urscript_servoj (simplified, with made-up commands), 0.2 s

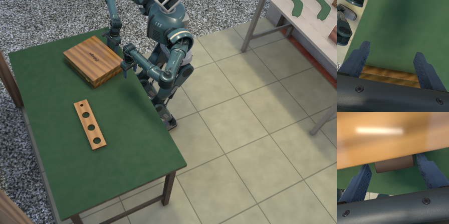R joints 81 58 -102 134 -121 72 -116, 356 -179 67, 25 8 -97, 31 -95 0, 72. L joints 95 50 -90 125 95 -92 2, 362 171 180, 0 0 -100, 96 29 0, 70. Torso joints 386. Base. Camera 869 1424 1748, -31 -47 -83, -89 46 8
right: servoj([1.4063, 1.0116, -1.7757, 2.3471, -2.1186, 1.2641, -2.0213])
right: rq_move(88)
left: servoj([1.6516, 0.8759, -1.5639, 2.1760, 1.6506, -1.5997, 0.0280])
left: rq_move(94)
set_torso([0.386])
set_base([0.000, 0.000, 0.0000])

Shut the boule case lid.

right: servoj([1.4219, 1.0156, -1.7643, 2.3510, -2.0862, 1.2753, -2.0301])
